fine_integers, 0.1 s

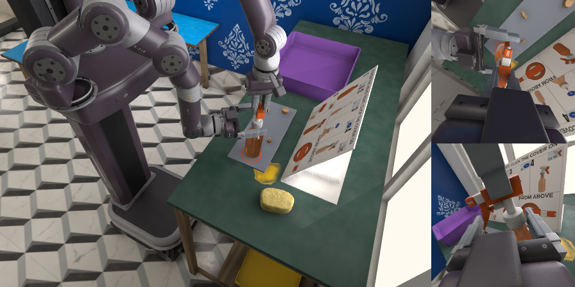R 464 147 164, 80 60 0, 59 -78 -18, 92. L 466 124 231, 0 0 -100, 81 59 -1, 22. Base. Camera 656 -504 814, -31 57 -76, 88 48 0
46396,14669,16385,-18360,-4365,-17341,9244,46559,12382,23090,-14185,-28006,95,2206,0,0,0

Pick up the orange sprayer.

46439,14665,16363,-18324,-4397,-17394,7400,46586,12379,23145,-14186,-28005,96,11,0,-5,0
